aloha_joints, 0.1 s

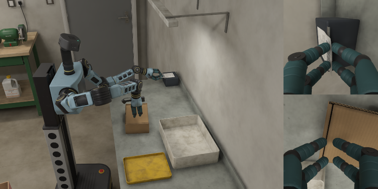R joints 120 29 -120 99 -65 73 136, 467 -103 144, 0 0 -100, -24 97 0, 8, tips 19 -14 130, 19 11 128, -19 11 128, -19 -12 129. L joints 21 24 21 77 -144 40 156, 657 522 80, 92 15 -37, -37 -5 -93, 0, tips 19 7 132, 19 -8 132, -19 -7 132, -19 8 132. Torso joints 700. Base. Camera 522 -1576 1222, -1 85 -53, 100 0 -2
[0.367, 0.416, 0.362, 1.350, -2.511, 0.702, 2.725, 0.00, 0.019, 0.007, 0.132, 0.019, -0.008, 0.132, -0.019, -0.007, 0.132, -0.019, 0.008, 0.132, 2.098, 0.502, -2.091, 1.736, -1.143, 1.277, 2.375, 0.07, 0.019, -0.014, 0.130, 0.019, 0.011, 0.128, -0.019, 0.011, 0.128, -0.019, -0.012, 0.129, 0.700, 0.000, 0.000, 0.000]

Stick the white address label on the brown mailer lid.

[0.370, 0.421, 0.373, 1.406, -2.536, 0.759, 2.761, 0.00, 0.019, -0.001, 0.127, 0.019, 0.004, 0.125, -0.019, 0.008, 0.125, -0.019, -0.002, 0.126, 2.100, 0.503, -2.091, 1.740, -1.143, 1.276, 2.377, 0.00, 0.019, 0.008, 0.117, 0.019, -0.019, 0.108, -0.019, -0.019, 0.108, -0.019, 0.018, 0.108, 0.700, 0.000, 0.000, 0.000]
